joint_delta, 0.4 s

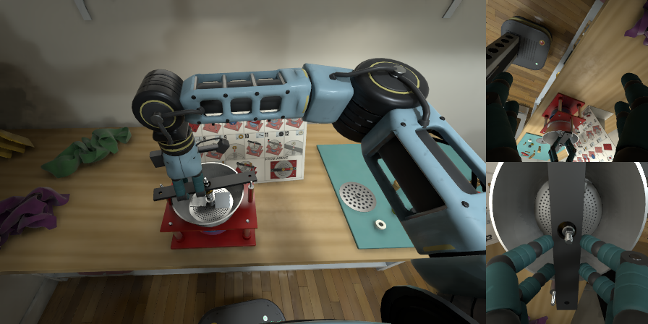R joints 102 7 -91 93 -79 90 81, 390 63 1040, 0 0 -100, -100 -8 0, 25, tips 19 -21 130, 19 21 130, -19 20 131, -19 -21 130. L joints 91 116 -58 113 -62 115 28, 248 473 1161, 8 -22 -97, 93 36 0, 112, tips 19 66 131, 19 -66 131, -19 -66 131, -19 66 131. Torso joints 714. Base. Camera 129 -10 1410, 64 -11 -76, -16 -99 0

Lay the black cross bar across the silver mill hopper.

R521490512474522522555485t500507498i500488496m500488496r500512496 B500500500
